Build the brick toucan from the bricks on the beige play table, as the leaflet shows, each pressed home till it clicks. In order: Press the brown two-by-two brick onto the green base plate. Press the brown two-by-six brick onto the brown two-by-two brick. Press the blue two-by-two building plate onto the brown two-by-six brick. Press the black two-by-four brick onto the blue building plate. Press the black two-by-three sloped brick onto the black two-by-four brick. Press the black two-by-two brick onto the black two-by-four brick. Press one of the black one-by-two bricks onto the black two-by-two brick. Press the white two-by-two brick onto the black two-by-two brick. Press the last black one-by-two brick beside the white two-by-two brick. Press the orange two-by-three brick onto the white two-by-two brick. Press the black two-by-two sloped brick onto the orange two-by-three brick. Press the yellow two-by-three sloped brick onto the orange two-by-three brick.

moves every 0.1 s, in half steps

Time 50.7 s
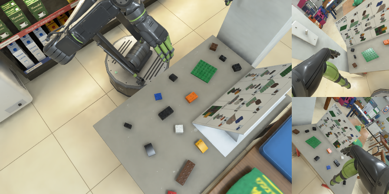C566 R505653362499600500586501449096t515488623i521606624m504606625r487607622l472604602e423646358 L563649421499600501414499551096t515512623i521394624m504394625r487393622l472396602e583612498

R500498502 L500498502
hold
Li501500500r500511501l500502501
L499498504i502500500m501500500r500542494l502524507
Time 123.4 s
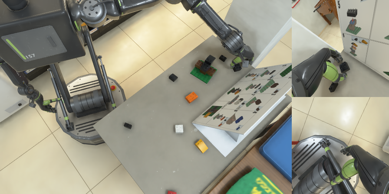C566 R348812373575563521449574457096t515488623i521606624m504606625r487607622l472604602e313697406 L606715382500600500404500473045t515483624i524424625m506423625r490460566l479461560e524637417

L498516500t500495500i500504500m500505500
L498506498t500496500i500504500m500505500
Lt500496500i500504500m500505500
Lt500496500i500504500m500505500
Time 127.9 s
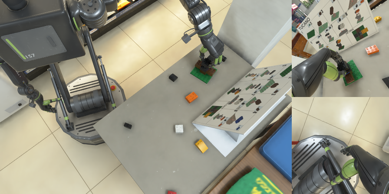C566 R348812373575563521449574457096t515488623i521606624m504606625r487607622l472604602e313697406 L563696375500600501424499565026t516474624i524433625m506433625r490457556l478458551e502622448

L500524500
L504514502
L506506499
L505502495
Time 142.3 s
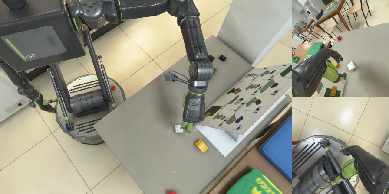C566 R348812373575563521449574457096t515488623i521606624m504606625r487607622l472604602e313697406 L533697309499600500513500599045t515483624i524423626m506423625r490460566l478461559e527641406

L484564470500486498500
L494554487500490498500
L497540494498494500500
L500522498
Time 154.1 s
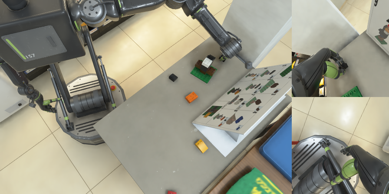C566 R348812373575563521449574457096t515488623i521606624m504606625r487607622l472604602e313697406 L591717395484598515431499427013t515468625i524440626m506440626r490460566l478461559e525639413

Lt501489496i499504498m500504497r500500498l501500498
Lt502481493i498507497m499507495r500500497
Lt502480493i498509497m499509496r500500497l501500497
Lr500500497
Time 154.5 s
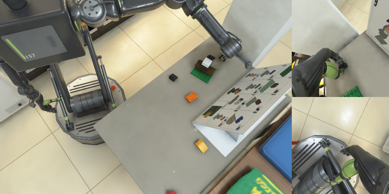C566 R348812373575563521449574457096t515488623i521606624m504606625r487607622l472604602e313697406 L591717395484598514431499427011t515466624i523440625m506441625r490460563l479461557e525639413

L500496498i499510497r500500497l501500497
L500488498r500500497
L498478498m500509496r500500497l500500498
L498464500r500500497l500500498
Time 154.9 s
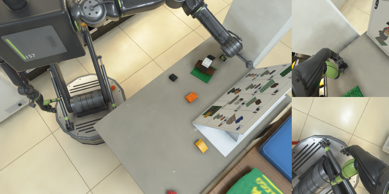C566 R348812373575563521449574457096t515488623i521606624m504606625r487607622l472604602e313697406 L591715395484598514431499427011t515466624i524441625m506441625r491460560l479461554e525638414

L498456500
L498468498
Lr499499499l500499499
hold
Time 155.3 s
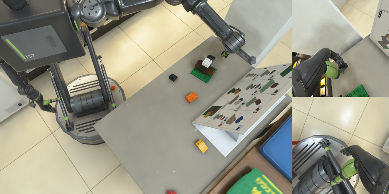C566 R348812373575563521449574457096t515488623i521606624m504606625r487607622l472604602e313697406 L591709396484598514431500427011t515466624i524441625m507441625r490460558l479461552e524637416

hold
L498486498500510500500r500499499l500499499
L498472498500520500500
L496462499500528500500
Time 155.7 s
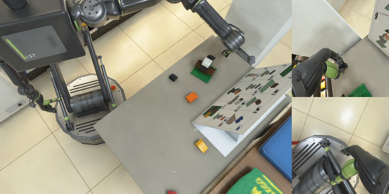C566 R348812373575563521449574457096t515488623i521606624m504606625r487607622l472604602e313697406 L591706395485598516426499433011t515466624i524441625m507441625r490459557l478459551e523635418

L496458499500534500500r500498499l500499499e483482542
L496454499500536500500e478480546
L496454499500538500500
L494454499500538500500
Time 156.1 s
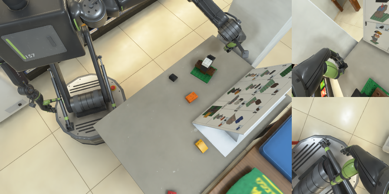C566 R348812373575563521449574457096t515488623i521606624m504606625r487607622l472604602e313697406 L591697396490598519411499455011t515466624i524441625m507441625r490457556l478458551e519630427

L492454499498536500500
L492454501498536498500
L492456503500538498500
L490456503500538500500
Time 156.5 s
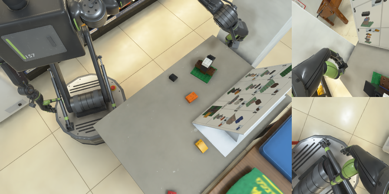C566 R348812373575563521449574457096t515488623i521606624m504606625r487607622l472604602e313697406 L590687397496598521402500482011t515466624i524441625m507441625r490457556l478458550e513625436

L489456505500536500500
L487456506500536500500
L485456508500536500500
L483458510498536500500
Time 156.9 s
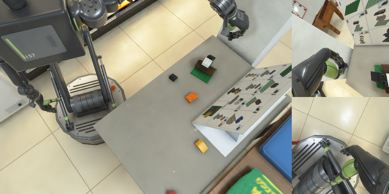C566 R348812373575563521449574457096t515488623i521606624m504606625r487607622l472604602e313697406 L588678398502598521401500510010t515466624i524441625m507441625r490457556l478458550e507621443

L481460510498538500500
L476464513500538500500
L474468515500536500500
L471472519500536500500
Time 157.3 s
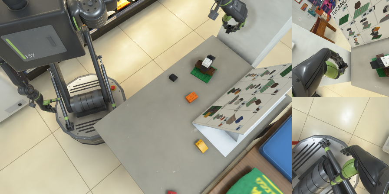C566 R348812373575563521449574457096t515488623i521606624m504606625r487607622l472604602e313697406 L583670402508598519407500538010t515466624i524441625m507441625r490457556l478458550e499620451

L467476520500538500500
L465484524500538500500
L463490523498536500500e461532533
L463494523500536500500
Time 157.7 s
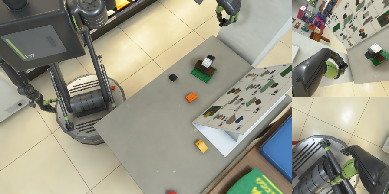C566 R348812373575563521449574457096t515488623i521606624m504606625r487607622l472604602e313697406 L576667407513598516422500562010t515466624i524441625m507441625r490457556l478458550e490624458

L461498521500538500500
L459498519500538500500
L460498513500538500500
L460498501500536500500
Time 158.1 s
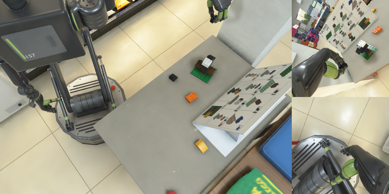C566 R348812373575563521449574457096t515488623i521606624m504606625r487607622l472604602e313697406 L567666411517598511443501582010t515466624i524441625m507441625r490457556l478458550e483631463

L463498487500536500500
L475498473502538502500
L487498460502538502500
L498498455500536500500
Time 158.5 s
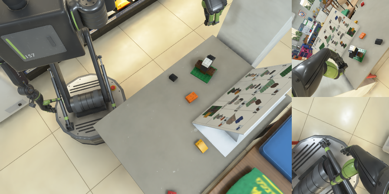C566 R348812373575563521449574457096t515488623i521606624m504606625r487607622l472604602e313697406 L562667406519598506468500595010t515466624i524441625m507441625r490457556l478458550e485635463

L504498454500536500500
L506498454500538500500
L506498456500538500500
L506502456500536500500
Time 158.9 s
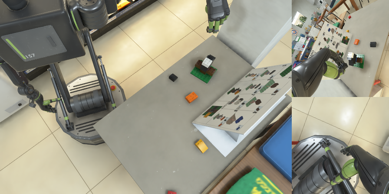C566 R348812373575563521449574457096t515488623i521606624m504606625r487607622l472604602e313697406 L563667397520598500496501600010t515466624i524441625m507441625r490457556l478458550e494638457

L508504457500536500500
L508508457500536500500
L507512459500536500500
L507518461500536500500
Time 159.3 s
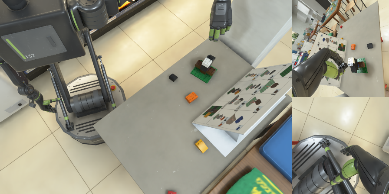C566 R348812373575563521449574457096t515488623i521606624m504606625r487607622l472604602e313697406 L565669387519598495524501597010t515466624i524441625m507441625r490457556l478458550e503639449

L505524464500538500500
L504530472500538498500
L503534478500536498500
L502532484500530500500
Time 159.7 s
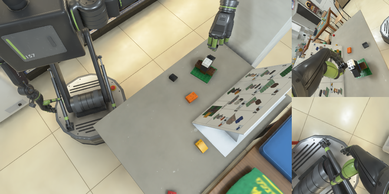C566 R348812373575563521449574457096t515488623i521606624m504606625r487607622l472604602e313697406 L566676381517598489550501586010t515466624i524441625m507441625r490457556l478458550e510640442

L501528490500526500500
L501528494500520500500
L499526496502514500500
L498514498502508500500
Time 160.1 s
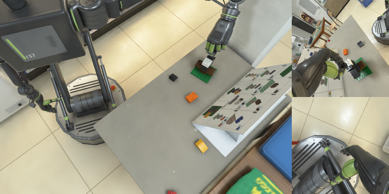C566 R348812373575563521449574457096t515488623i521606624m504606625r487607622l472604602e313697406 L566682380514598487563501577010t515466624i524441625m507441625r490457556l478458550e514641438

hold
hold
L500504500500500498500
L500510500502500498500
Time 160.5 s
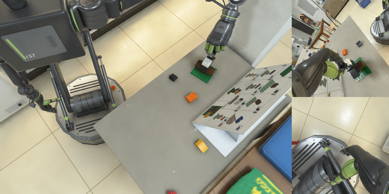C566 R348812373575563521449574457096t515488623i521606624m504606625r487607622l472604602e313697406 L567683380514598487565501576010t515466624i524441625m507441625r490457556l478458550e514641438

L500516500
L498518498
L498516498
L498512498
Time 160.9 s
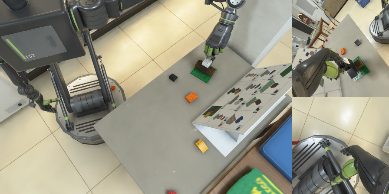C566 R348812373575563521449574457096t515488623i521606624m504606625r487607622l472604602e313697406 L567687380515598488564500576010t515466624i524441625m507441625r490457556l478458550e514641438

L499506494
L499500490
L499500494
L500502502
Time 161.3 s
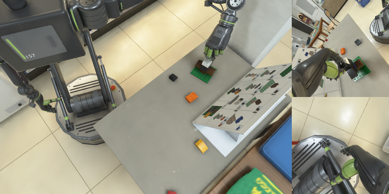C566 R348812373575563521449574457096t515488623i521606624m504606625r487607622l472604602e313697406 L567689379515598488564500576010t515466624i524441625m507441625r490457556l478458550e514641437

L498506504
L498512500
hold
L498506498
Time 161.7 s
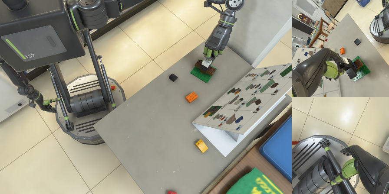C566 R348812373575563521449574457096t515488623i521606624m504606625r487607622l472604602e313697406 L567690380515598487564500576010t515466624i524441625m507441625r490457556l478458550e514642438

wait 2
L498502498t502486496i499507498m499507497
L498498498t501495499i500502499m500502499
Lt500501500i500499500m500499500
Lt500503500i500497500m500497500
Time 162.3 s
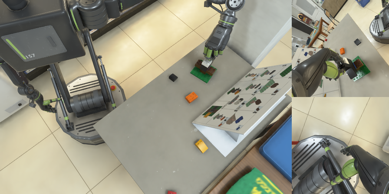C566 R348812373575563521449574457096t515488623i521606624m504606625r487607622l472604602e313697406 L567690380515598487564500576014t515468624i524440625m507440625r490457556l478458550e514642438

L498498498t500505500i500495500m500495500
L499494496t500501500i500498500m500497500r500501502l500501501
L499474494500496500500t500507500i500491500m500492500
L495454489500492500500t500512500i500487500m500487500r500502506l501502505
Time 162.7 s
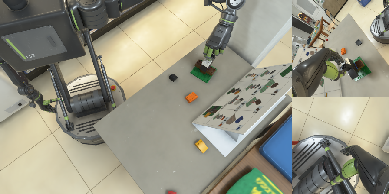C566 R348812373575563521449574457096t515488623i521606624m504606625r487607622l472604602e313697406 L567686379515598488563500578027t514474624i524433625m507432625r490458558l478459552e514641438

L485458474502480502500i500488500r500501504l501501504
L476474455503470504500l500500504
L471486446503464504500r500500502l500501504
L471492444503462504500l501501504
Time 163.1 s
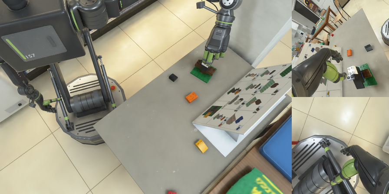C566 R348812373575563521449574457096t515488623i521606624m504606625r487607622l472604602e313697406 L561681370514599494543499590045t514483624i524423625m507423625r490459562l478461558e512640440

L473496444501464506500r500500502
L473496444499464506500r500500502
L471500444501462506500r500500502
L471504446501462506500r500500502
